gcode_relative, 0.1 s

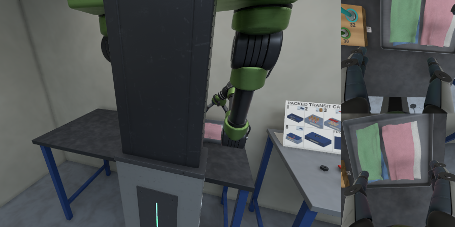R 574 -144 166, 33 7 -94, 1 -100 -7, 126, tips 0 -75 145, 12 74 146, -12 74 146. L 474 30 168, 23 -3 -97, -1 -100 2, 126, tips 0 75 145, 12 -74 147, -12 -74 146. Base. Camera -477 -129 577, 89 26 -38, 28 -96 1

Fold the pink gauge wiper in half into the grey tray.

T1 G91 G1 X-16.5 Y-9.7 Z2.5 A-0.5 B-0.9 C-0.2 S126.1
T2 G91 G1 X-5.6 Y13.5 Z3.1 A0.0 B0.0 C0.0 S125.8
